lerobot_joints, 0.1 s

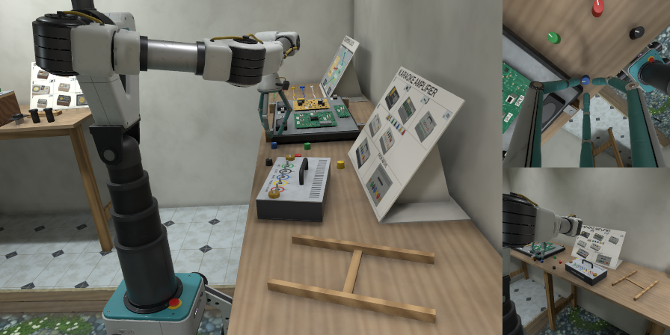R joints 80 -15 -86 66 -104 92 66, 415 282 56, 0 -1 -100, -97 -25 0, 29, tips 0 -21 200, 18 10 199, -18 11 199. Torso joints 338. Base. Camera 550 -999 471, -16 91 -38, 99 13 -9
{"j1.pos": 79.9, "j2.pos": -14.9, "j3.pos": -86.4, "j4.pos": 66.5, "j5.pos": -104.3, "j6.pos": 92.0, "j7.pos": 66.1, "grip.pos": 17, "thumb_x.pos": 0.0, "thumb_y.pos": -21.2, "thumb_z.pos": 199.5, "index_x.pos": 18.0, "index_y.pos": 10.1, "index_z.pos": 199.0, "middle_x.pos": -17.9, "middle_y.pos": 11.2, "middle_z.pos": 199.4, "t1.pos": 338.0, "forward.pos": 0.0, "left.pos": 0.0, "turn_left.pos": 0.0}

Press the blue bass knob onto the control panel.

{"j1.pos": 79.4, "j2.pos": -14.9, "j3.pos": -86.8, "j4.pos": 66.5, "j5.pos": -104.8, "j6.pos": 91.1, "j7.pos": 65.3, "grip.pos": 17, "thumb_x.pos": 0.0, "thumb_y.pos": -21.4, "thumb_z.pos": 199.6, "index_x.pos": 18.0, "index_y.pos": 10.2, "index_z.pos": 198.9, "middle_x.pos": -18.2, "middle_y.pos": 11.3, "middle_z.pos": 199.5, "t1.pos": 338.0, "forward.pos": 0.0, "left.pos": -0.1, "turn_left.pos": 0.0}
